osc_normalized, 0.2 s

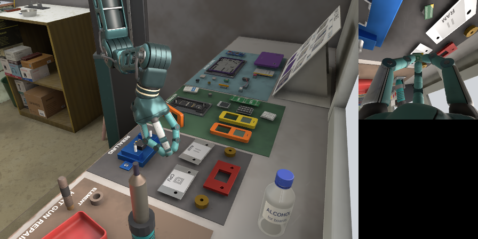R 413 210 68, 32 39 -86, 21 86 47, 12, tips 0 -17 153, 16 9 153, -7 4 152. Base. Camera 982 251 518, -85 -2 -53, -2 100 0

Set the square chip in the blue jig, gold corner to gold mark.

[-0.062, -0.041, -0.010, -0.108, 0.003, 0.204, 1.00, 0.000, 0.000, 0.000, 0.000, 0.000, 0.000, 0.000, 0.000, 0.000, 0.000, 0.000, 0.000]
